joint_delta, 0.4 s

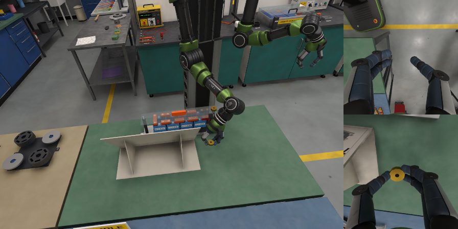R joints -12 11 71 -43 -94 -74, 512 -213 70, -1 -8 -100, 3 100 -8, 21, tips 0 -29 144, 12 9 146, -12 10 147. L joints 32 -12 130 -24 -86 -146, 343 438 268, 1 1 -100, 32 95 1, 41, tips 0 30 145, 12 -28 146, -12 -29 146. Torso joints 813. Base. Camera 1054 -543 859, -71 17 -69, 30 95 -7

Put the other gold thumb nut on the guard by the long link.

R506368764454402403485t500515496i500490496m500487495 L499500500500500500501t500500500i500500500m500500500 B500500500
